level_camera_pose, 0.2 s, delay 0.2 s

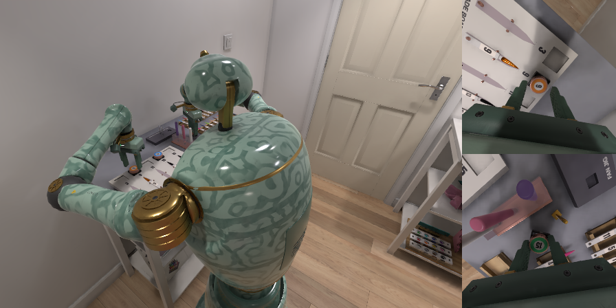R -168 581 984, 0 100 -1, -58 1 82, 36. L -366 570 695, 0 100 0, -98 0 22, 47. Base. Camera 625, 2 59 81, 100 -3 0
R458645496500600499442501582036 L409643424500600500402500522047 B500500500

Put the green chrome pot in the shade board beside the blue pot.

R458625496500600499443501582022 L406636420500600500402500522050
